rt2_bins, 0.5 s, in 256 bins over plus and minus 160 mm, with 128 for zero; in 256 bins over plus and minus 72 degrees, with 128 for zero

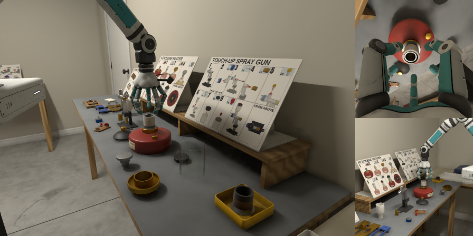R 533 223 177, 0 0 -100, -99 -16 0, 83, tips 0 -50 146, 47 -15 147, 29 40 147, -29 40 147, -47 -15 147. Camera 454 -646 402, 22 93 -30, 97 -23 -1

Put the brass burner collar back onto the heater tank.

0 116 57 126 128 128 109 76 128 121 128 134 127 128 132 134 128 124 134 128 122 126 128
